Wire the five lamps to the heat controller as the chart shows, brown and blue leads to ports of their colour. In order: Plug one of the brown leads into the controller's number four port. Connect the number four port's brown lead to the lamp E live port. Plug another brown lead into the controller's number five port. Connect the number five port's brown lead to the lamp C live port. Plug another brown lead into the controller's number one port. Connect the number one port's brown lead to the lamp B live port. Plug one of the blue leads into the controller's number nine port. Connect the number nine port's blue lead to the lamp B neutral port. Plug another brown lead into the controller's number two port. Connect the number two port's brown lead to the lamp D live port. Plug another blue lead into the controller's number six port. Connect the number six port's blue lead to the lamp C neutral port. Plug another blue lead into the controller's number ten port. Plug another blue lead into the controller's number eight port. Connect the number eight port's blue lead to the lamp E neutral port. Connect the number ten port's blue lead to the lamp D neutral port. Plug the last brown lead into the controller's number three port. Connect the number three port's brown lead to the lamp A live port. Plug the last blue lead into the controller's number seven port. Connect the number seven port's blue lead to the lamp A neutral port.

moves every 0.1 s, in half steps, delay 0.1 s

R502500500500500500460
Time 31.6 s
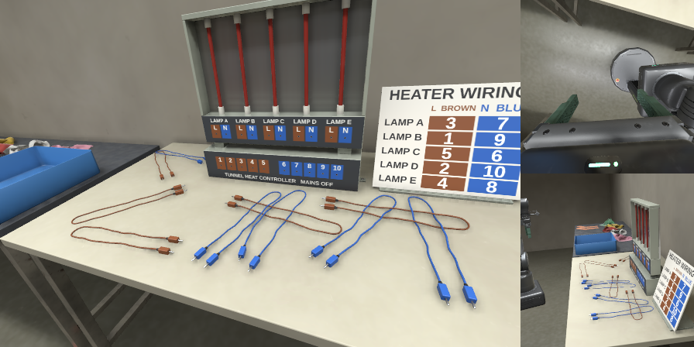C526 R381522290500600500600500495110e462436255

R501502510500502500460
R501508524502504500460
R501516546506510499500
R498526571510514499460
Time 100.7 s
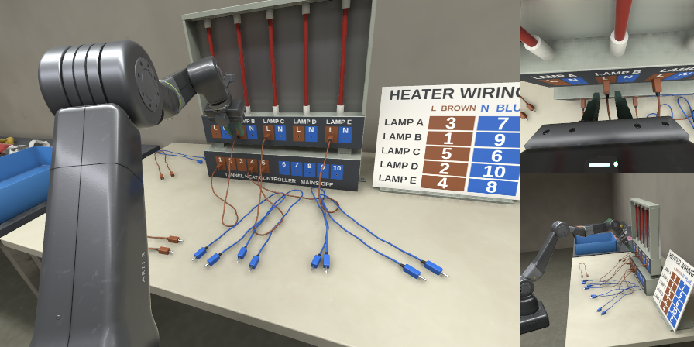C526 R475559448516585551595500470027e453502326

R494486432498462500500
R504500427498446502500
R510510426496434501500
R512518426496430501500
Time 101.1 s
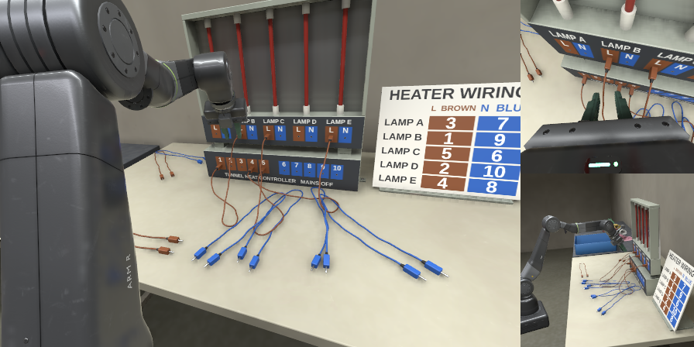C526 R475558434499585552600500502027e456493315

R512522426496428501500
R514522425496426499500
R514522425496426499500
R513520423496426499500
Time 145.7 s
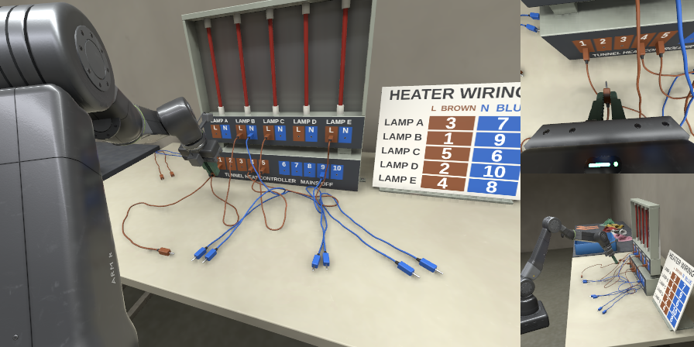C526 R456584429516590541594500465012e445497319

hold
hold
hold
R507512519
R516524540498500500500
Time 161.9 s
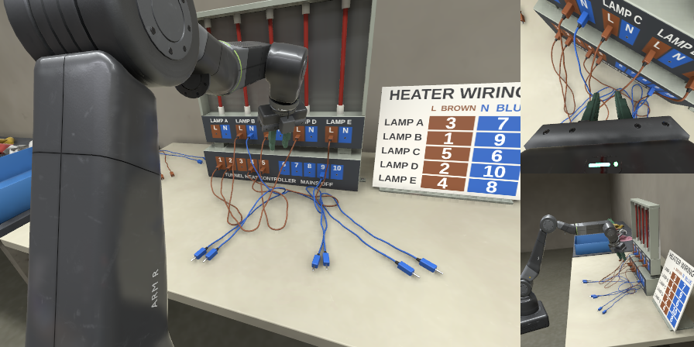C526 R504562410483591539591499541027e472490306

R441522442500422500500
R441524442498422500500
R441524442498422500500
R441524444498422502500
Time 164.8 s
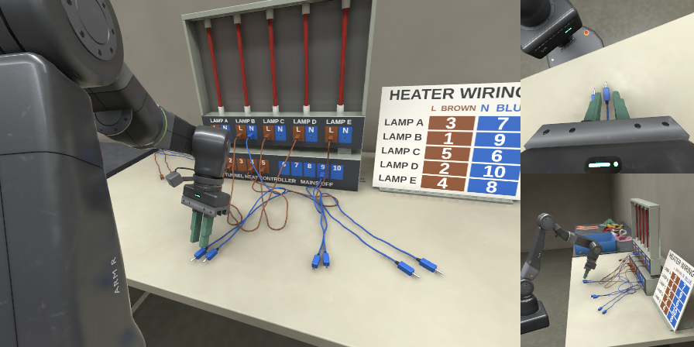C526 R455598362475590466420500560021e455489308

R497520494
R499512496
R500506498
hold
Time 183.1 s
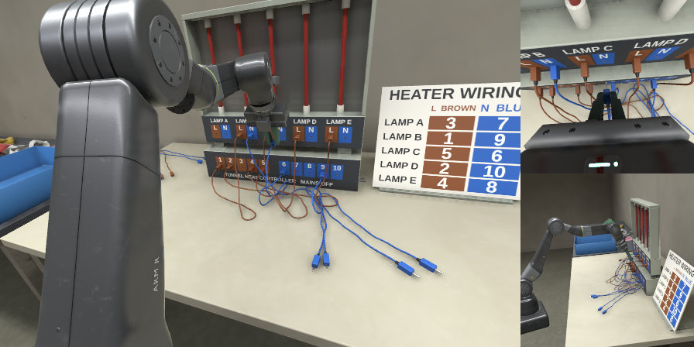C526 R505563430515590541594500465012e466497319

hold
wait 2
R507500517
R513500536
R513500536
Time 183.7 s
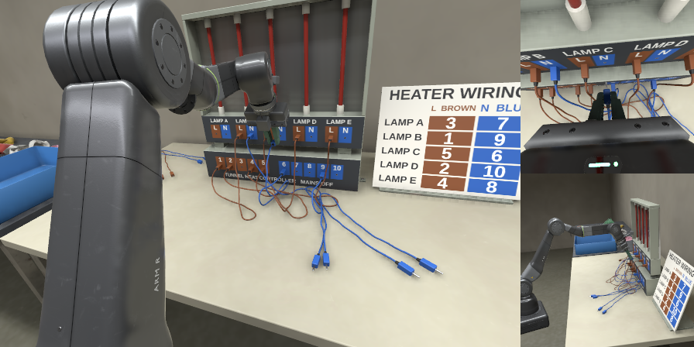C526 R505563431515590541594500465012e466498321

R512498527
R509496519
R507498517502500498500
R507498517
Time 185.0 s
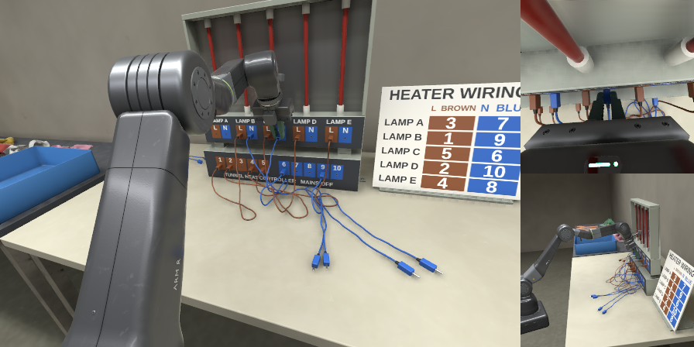C526 R510563442515591540594500465012e469509333

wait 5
R500498498500500500515
hold
hold
hold
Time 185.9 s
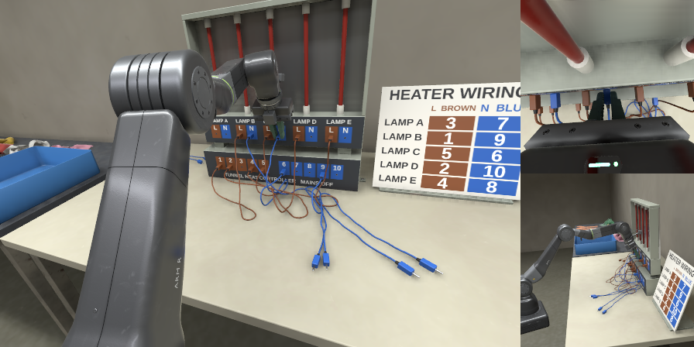C526 R510563442515591539594500465012e469508332

hold
hold
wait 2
R495492491
R493486481
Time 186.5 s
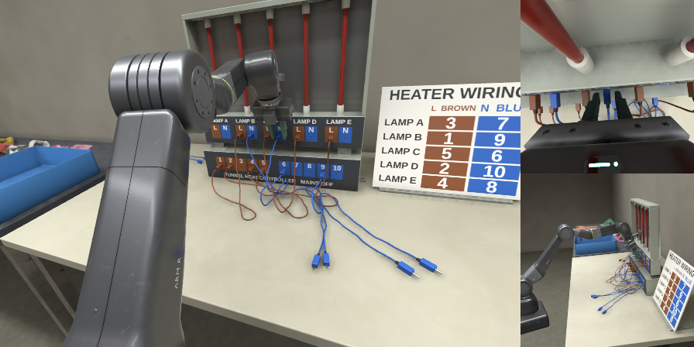C526 R510563442515591539594500465027e469508332

R491478465502506500500
R491474453500512500500
R499476437500522500500
R515488423500536500500
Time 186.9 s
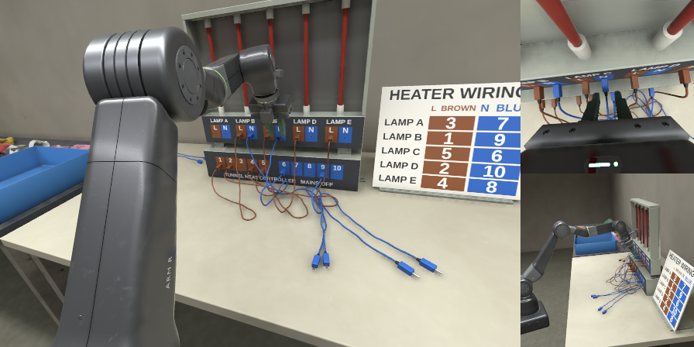C526 R508559436517591539592500461027e467502325

R534504414500550500500
R548518410500562500500
R553524408500570500500
R555526405498572500500
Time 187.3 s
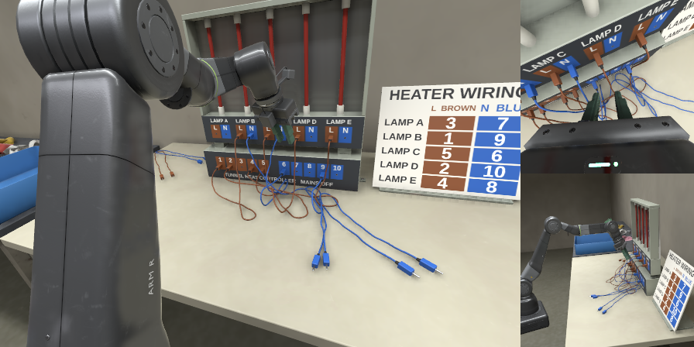C526 R515560418530590531571500430027e466493314

R559526405498572500500
R559526407500572500500
R557528405500572500500
R557528405498572500500
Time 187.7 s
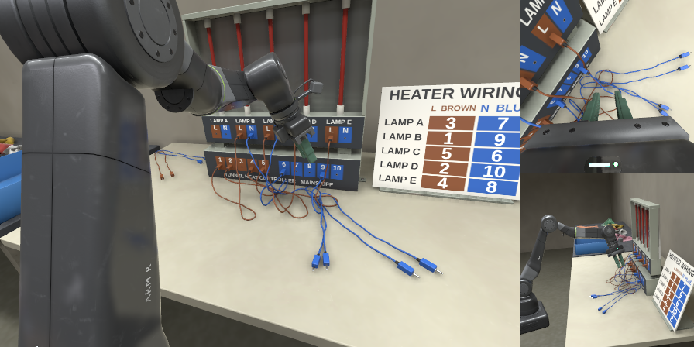C526 R529567394541591508517501401027e470490308

R559526405498574500500
R557528407500574500500
R557528407500572500500
R557526407498570500500
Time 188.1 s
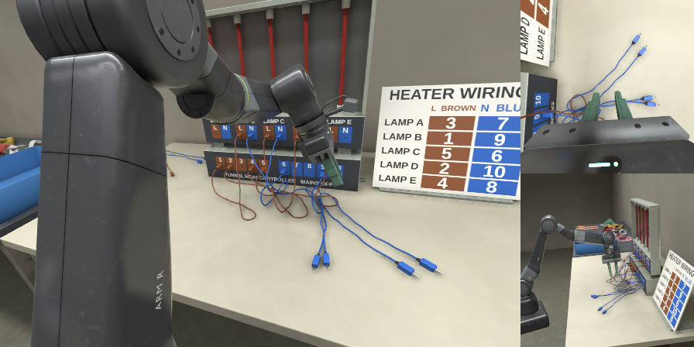C526 R541572376540591487468501405027e474491308

R555528407498568500500
R552528412500564498500
R544532423500554498500
R535536436498542500500
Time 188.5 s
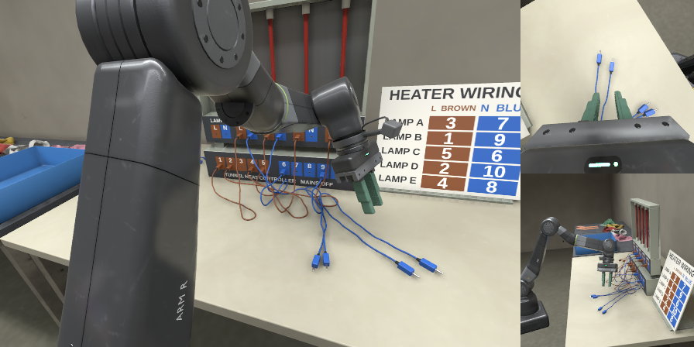C526 R554579356528591469425500434027e484493307

R524532454498526500500
R516528467500512500500
R507520479500506500500
R504512487
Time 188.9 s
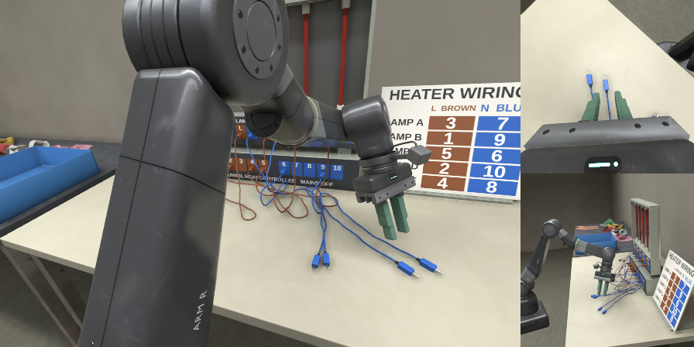C526 R560587344519591462412499453027e490495307

R501508492500502500500
R501504494
hold
hold
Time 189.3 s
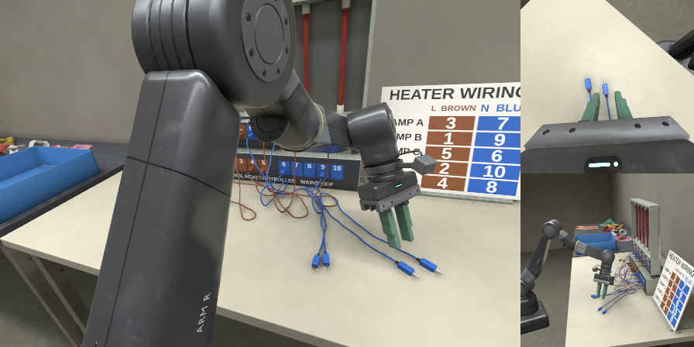C526 R561589343519591462411499455027e491496307

hold
hold
hold
R495498497
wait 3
R499508496502498498500
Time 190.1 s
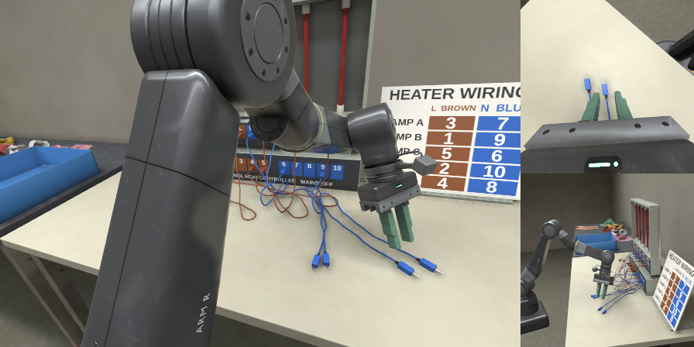C526 R561589343519591462411499454027e491496307

R503520493502494498500
R507536491500490500500
R508546487500490500500
R507542489500492500500
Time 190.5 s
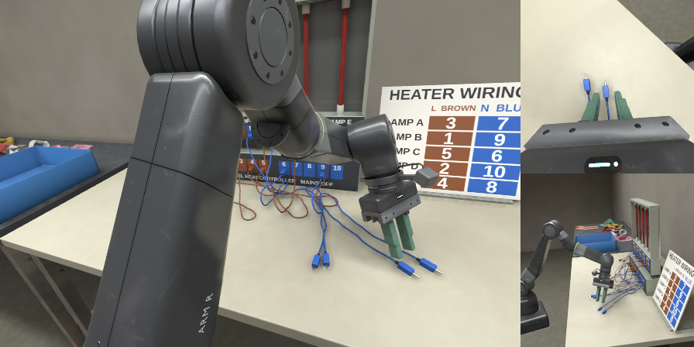C526 R562596342521591463413500450027e492496308

R503532492
R501522494
R499512496
R498504498
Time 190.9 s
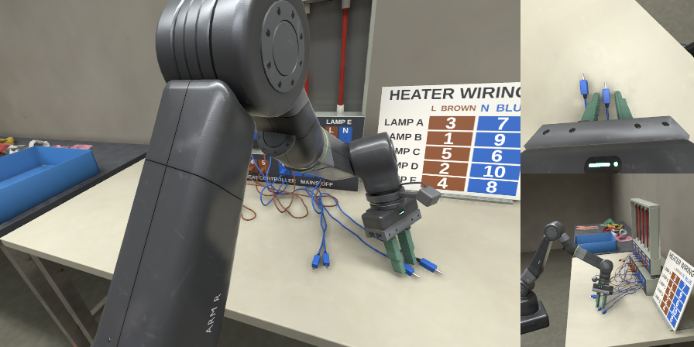C526 R563603340522591464415500448027e494498309

R498500498
hold
R498498498500500500473
hold
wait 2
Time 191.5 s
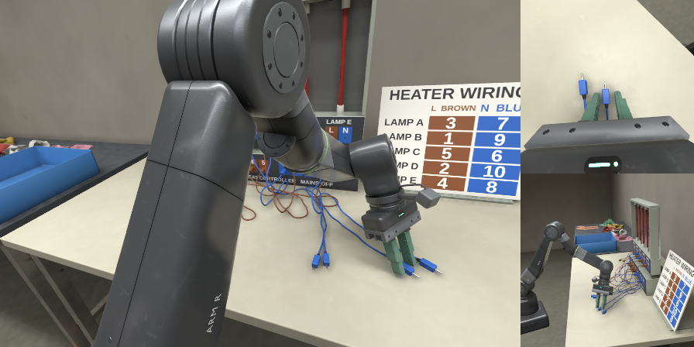C526 R563603340522591464415500448027e494498310

hold
hold
hold
hold
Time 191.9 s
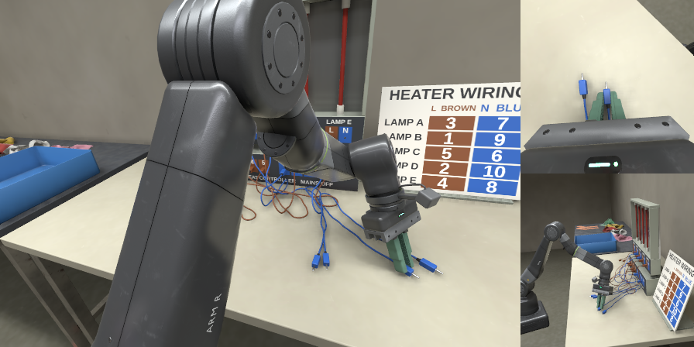C526 R563603340522591464415500448012e494498310

R500488498500498500500
R498474498
R496456501500492500500
R497444505500486500500
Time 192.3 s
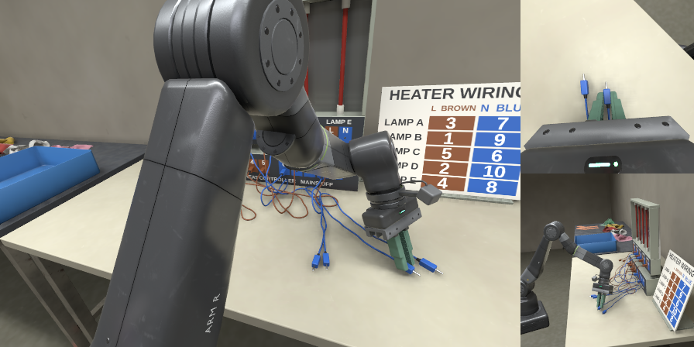C526 R563601340522591464415499447012e494497309

R494434513500472498500
R489432524500458498500
R480440533500444500500
R474454544500434500500
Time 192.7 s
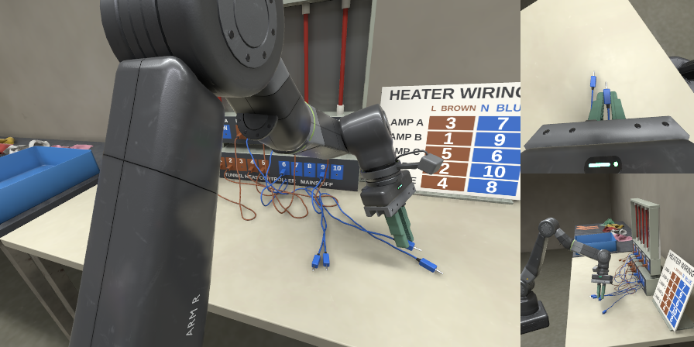C526 R562587344530590470429500430012e487492303

R467466551500428500500
R459476554500426500500
R456484557502426500500
R454490557502426500500
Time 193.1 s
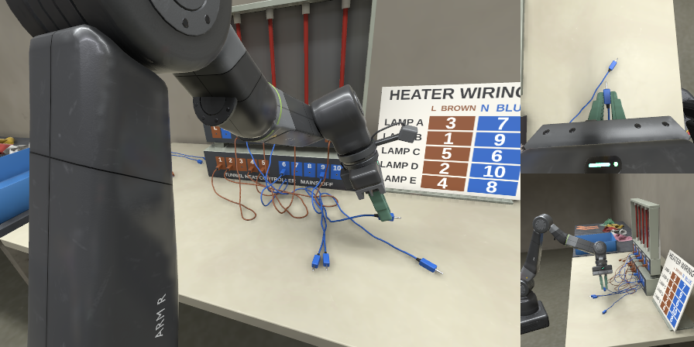C526 R555579355541590489475499403012e479487297

R454494557502424500500
R454494559502424500500
R458496561500426500500
R467500563500426500500
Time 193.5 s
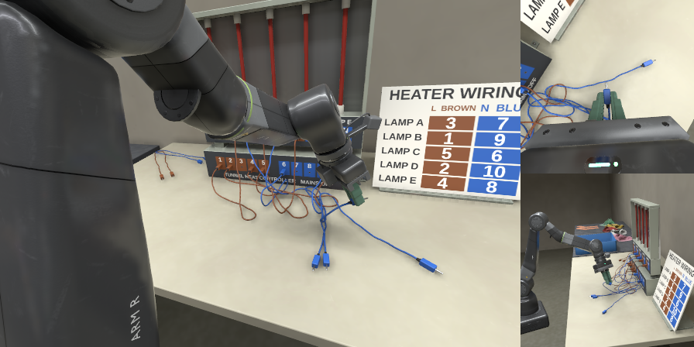C526 R545578368541590514533500406012e473484293

R475508566502426500500
R483512565502428500500
R493516564502438500500
R500518559500450500500
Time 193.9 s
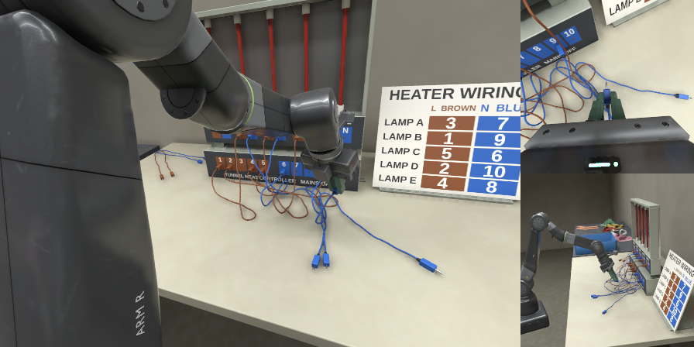C526 R539579383527590534578500438012e474485296

R505516546500466500500
R507510533500480500500
R507506521502488500500
R504504512502494500500
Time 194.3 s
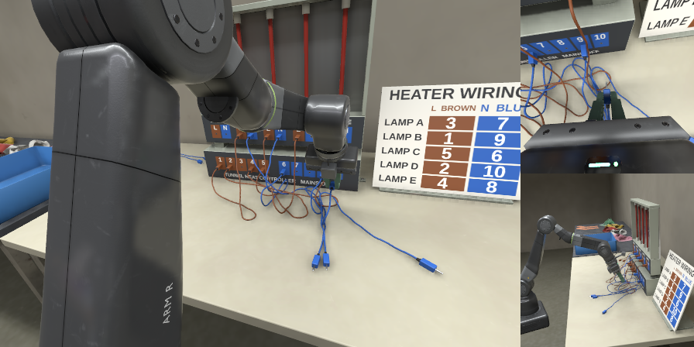C526 R541583395516590541593500463012e480491305

R501502506
hold
R498498500
R498498500500498500500
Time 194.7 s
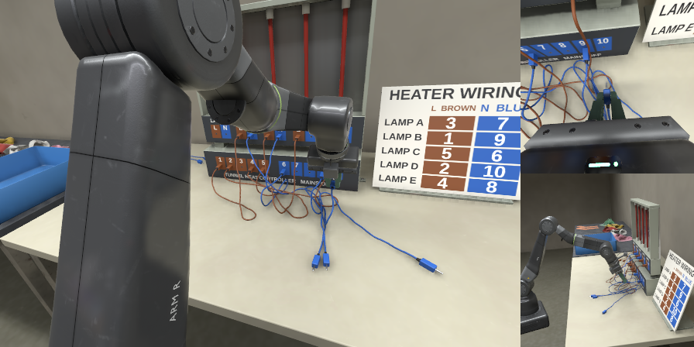C526 R541584396515590541593500464012e481491306

hold
R500498498
hold
hold
hold
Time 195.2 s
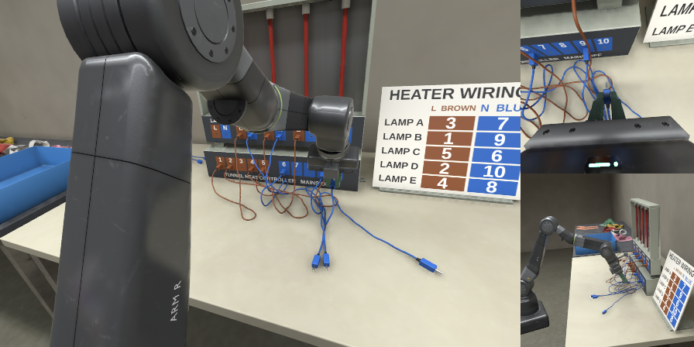C526 R541584396515590541594500465012e481491306

R507510519
R514522540
R517528546
R516522542500502498500
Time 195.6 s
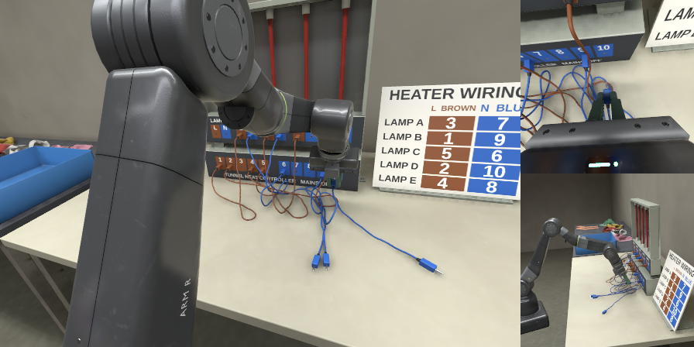C526 R544588402515590541594500465012e483495310

R514514540
R514508540
R513502535
R510500527
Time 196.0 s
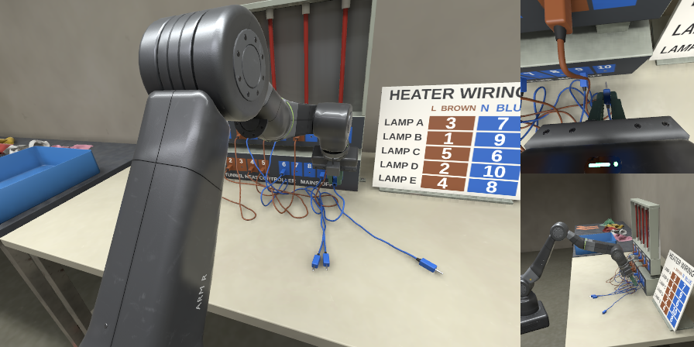C526 R547591412516590540593500464012e486501319

R507496519
R504498516
R504496516
R505498518
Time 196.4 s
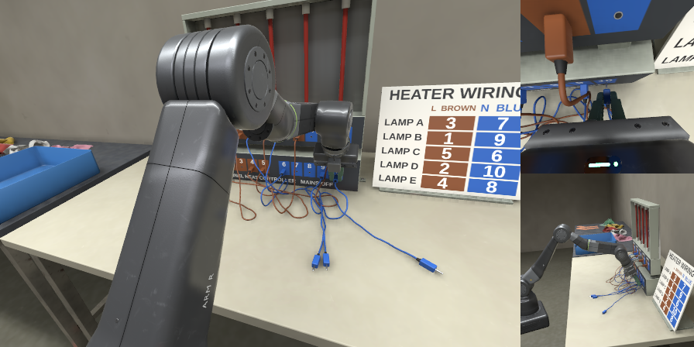C526 R549591417516590540593500464012e488505323

R507498519
R507498519
R507498517
hold
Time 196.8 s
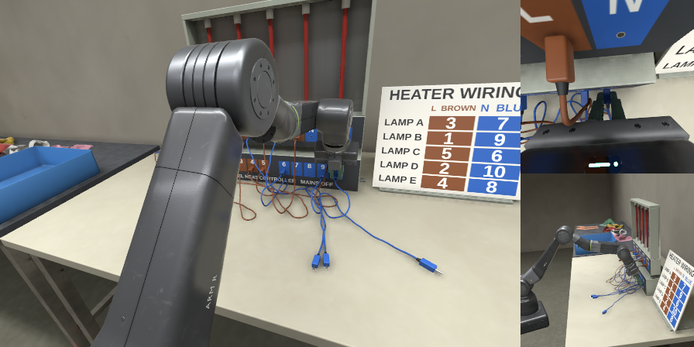C526 R550591419515591539594500465012e489508325

hold
R500498502502500500500
R498498498500500500500
R497498496
hold
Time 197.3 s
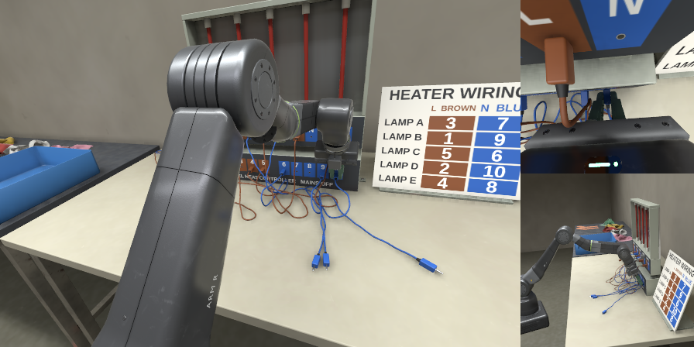C526 R550591419515591539594500465012e489508325

hold
hold
hold
R497498496500500500515
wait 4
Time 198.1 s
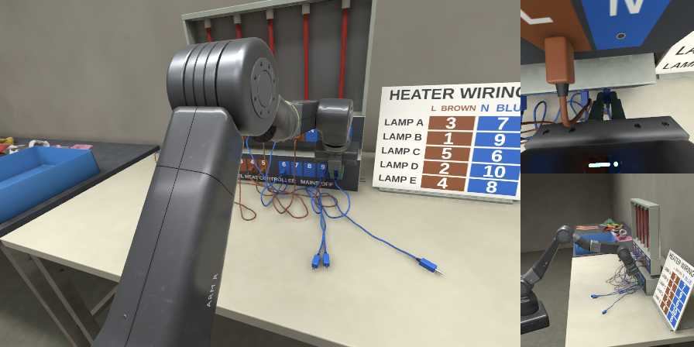C526 R550591419515591539594500465027e489507325

hold
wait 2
R495492493
R491484481500504500500
R487472467500508500500
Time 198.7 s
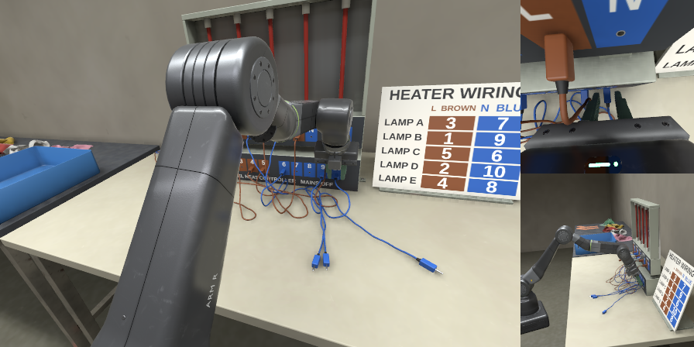C526 R550591418515591539594500465027e489507324

R482466456500514500505
R478462447500528500500
R478460445500542500500
R477462449500558500500
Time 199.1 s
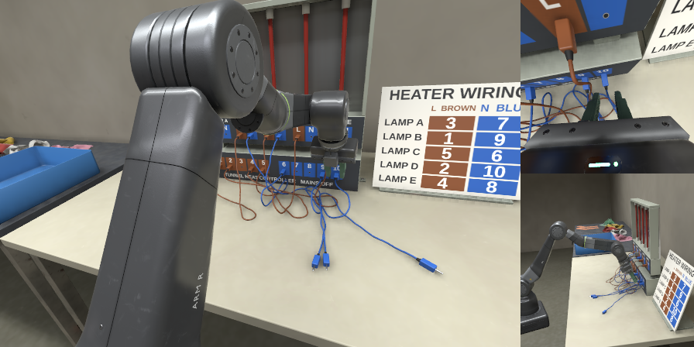C526 R546583408522591536586500449027e482497314

R479468450500568500500
R479470452500572500500
R479472450498576500500
R479480450498576500500
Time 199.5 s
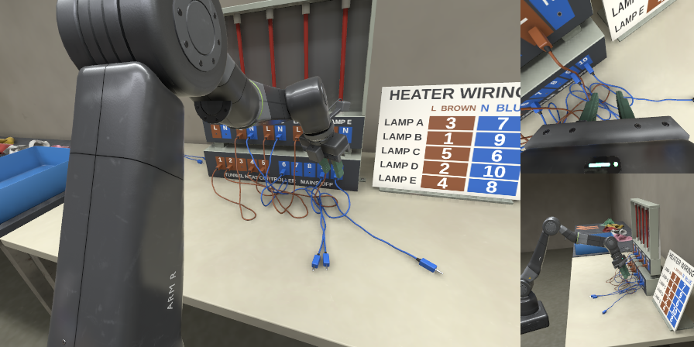C526 R542577398535591523555500417032e476493310

R479488451500576500500
R477498449500576500500
R476504447500576500500
R476508447500576500500
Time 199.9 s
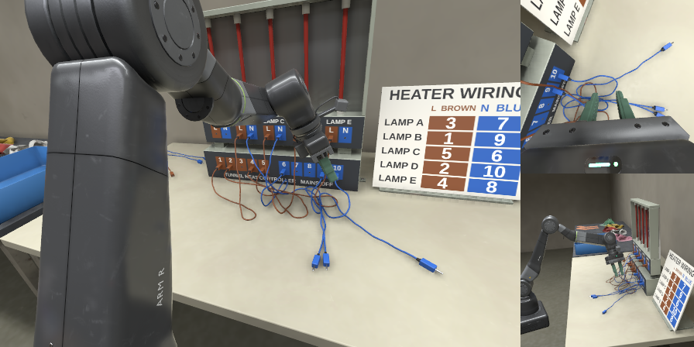C526 R537574387542591500500500400032e473492310

R476510447500576500500
R476512447500576500500
R474512447498576500500
R474510447498576500500
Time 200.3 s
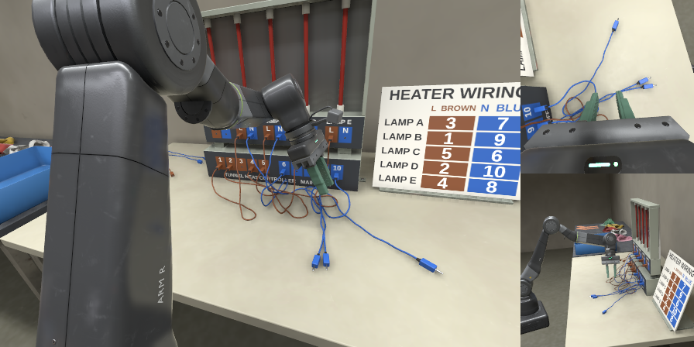C526 R532576376535591477444500417032e472493312

R477510449500574500500
R477510449500572500500
R477514449500570500500
R477520451500562500500
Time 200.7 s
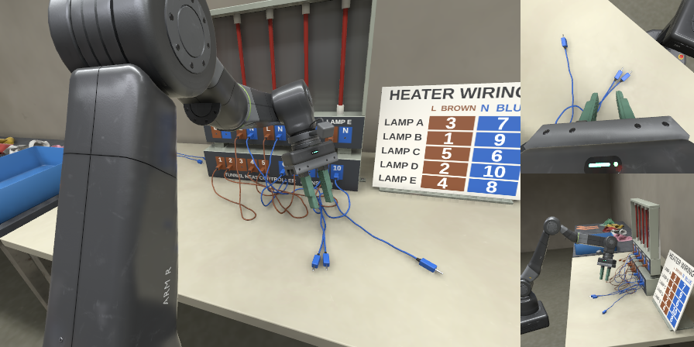C526 R527579365517591461408500461032e475493312

R477526455500550500500
R482528462500534500500
R488528469500520502500
R491522479500512502500
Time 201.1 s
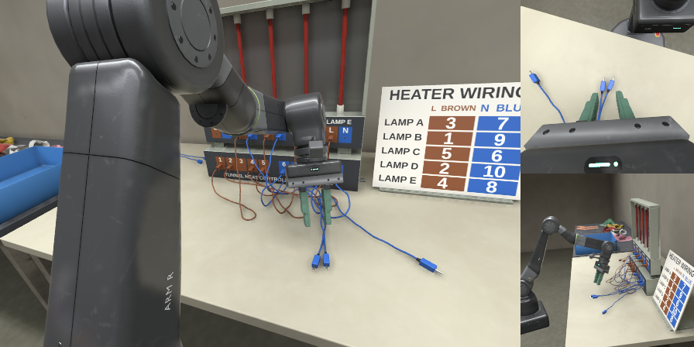C526 R522585355501591458400500498032e477492309

R492514487500508500500
R495508491
R497504494
R499500496500502500500
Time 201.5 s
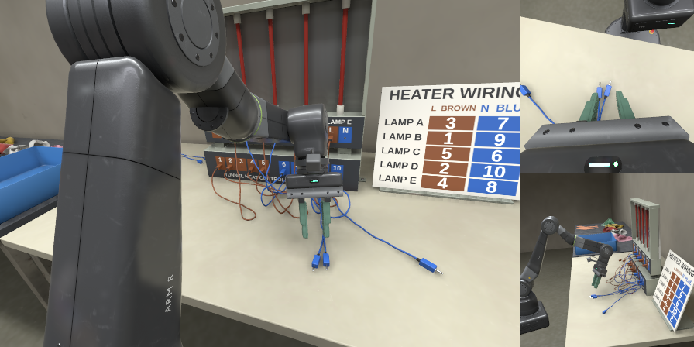C526 R521589352498591458400500505032e477492309

hold
hold
R498500498
hold
hold
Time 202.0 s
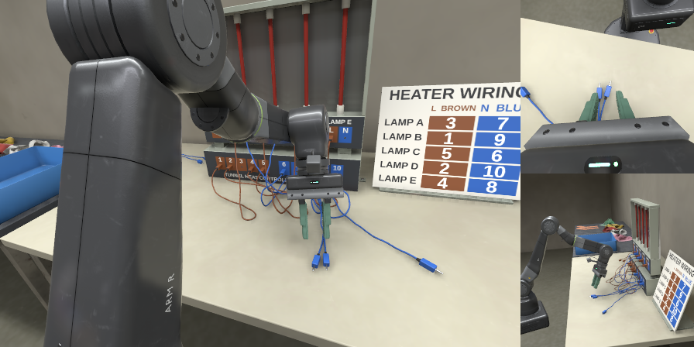C526 R521589351497591458400500506032e477492309

R493510493500504500524
R488524490500510500500
R486534490500514500500
R487538492502514500500
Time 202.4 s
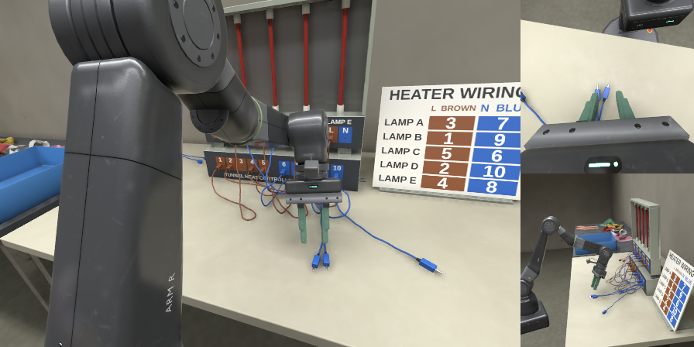C526 R519593350495590458401500511039e478493310

R491534493502510500500
R495526497500504500500
R502518498
R508508497
